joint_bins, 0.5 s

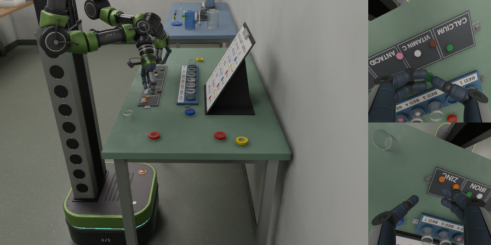R joints -33 -26 119 -40 -97 -85, 287 -167 88, 0 1 -100, -42 91 0, 43, tips 0 -31 145, 12 30 147, -12 30 146. L joints -31 -25 115 -44 -92 -89, 310 185 75, 3 6 -100, 48 88 7, 5, tips 0 11 129, 12 -11 130, -12 -11 130. Torso joints 795. Base. Camera 500 -1462 655, -5 87 -49, 100 4 -2

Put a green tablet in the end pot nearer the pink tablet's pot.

225 93 141 127 169 113 87 128 128 128 128 128 128 128 128 128 90 170 95 129 138 106 0 128 128 128 128 128 128 128 128 128 128 128 128 128
